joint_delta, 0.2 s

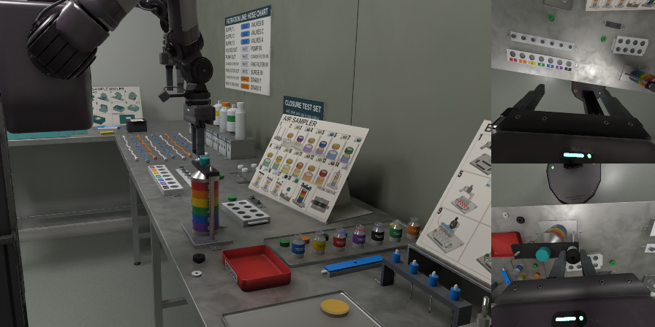R joints 136 11 -134 118 -41 26 -167, 399 -56 222, 0 0 -100, 3 100 0, 26. L joints -22 138 34 113 -72 41 144, 435 272 365, 0 0 -100, 0 -100 0, 110. Torso joints 838. Base. Camera 22 -1150 454, 42 88 -23, 90 -43 1

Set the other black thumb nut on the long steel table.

R506493528495485519549490 L500500500500500500499500 B500500500
